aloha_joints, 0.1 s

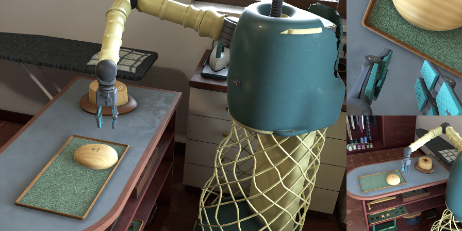R joints 108 51 58 114 93 65 1, 675 -221 891, 3 6 -100, 85 -52 -1, 47. Torso joints 655. Base. Camera 1284 1393 1917, -43 -75 -50, -88 47 5
[1.881, 0.885, 1.011, 1.997, 1.630, 1.143, 0.023, 0.42, 0.655, 0.000, 0.000, 0.000]

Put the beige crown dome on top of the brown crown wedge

[1.872, 0.796, 1.005, 1.958, 1.640, 1.167, 0.198, 0.45, 0.655, 0.000, 0.000, 0.000]
